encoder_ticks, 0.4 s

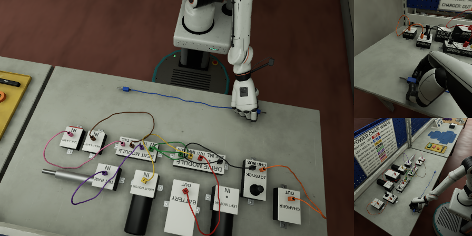R joints -34 18 136 10 -23 47, 495 346 852, 1 50 -87, 100 -2 0, 5, tips 24 47 155, 26 84 157, 9 62 105, -14 57 93, -31 55 84. Torso joints 504. Base. Camera 968 47 1790, -37 -6 -93, -18 98 1
1660,2248,3599,2159,1781,2584,5,24,47,155,26,84,157,9,62,105,-14,57,93,-31,55,84,504,0,0,2048

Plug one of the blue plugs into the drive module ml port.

1660,2247,3600,2157,1782,2585,0,26,59,148,28,71,149,9,62,100,-14,57,89,-30,56,80,504,0,0,2048
